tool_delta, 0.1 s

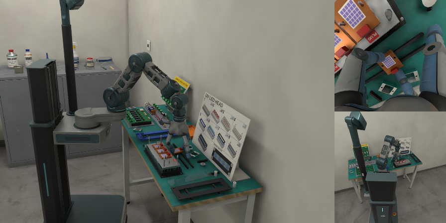R 77 763 1467, 0 100 -1, 88 0 48, 39, tips 0 -29 156, 107 0 152, 0 29 156, -106 0 151. Base. Camera 792, 1 36 93, 100 -3 0

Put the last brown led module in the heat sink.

R500500500500500500485t500514494i499500500m500481492r507500504
